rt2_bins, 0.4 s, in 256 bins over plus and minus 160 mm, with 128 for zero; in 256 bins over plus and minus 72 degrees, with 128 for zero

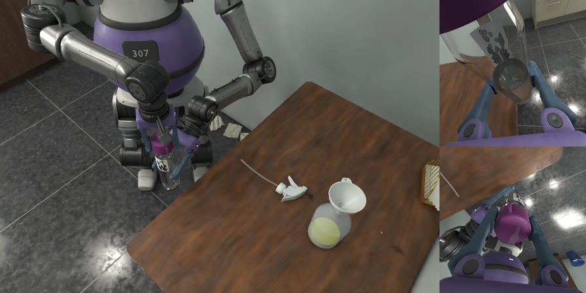R 555 93 260, -1 0 -100, 9 -100 0, 54. L 561 88 145, 72 -54 -44, -61 -80 -1, 50. Camera 1074 215 908, -61 3 -79, 5 100 0

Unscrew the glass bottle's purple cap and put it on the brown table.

0 128 128 128 128 128 178 143 128 128 125 128 128 124 151
